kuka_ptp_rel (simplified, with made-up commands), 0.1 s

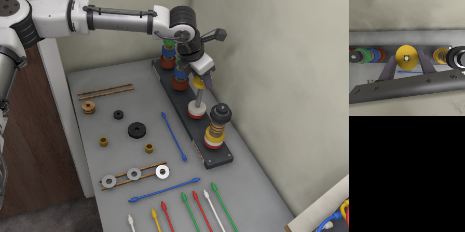R joints -45 103 90 97 -89 -67 145, 855 -65 992, 40 -14 -90, -32 -95 0, 52. Torso joints 631. Base. Camera 250 -369 1555, 57 36 -74, 61 -79 8

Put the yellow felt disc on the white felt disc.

PTP_REL {A1 0.12, A2 -0.50, A3 0.46, A4 0.03, A5 0.58, A6 0.33, A7 -0.16}
GRIP(49.3)
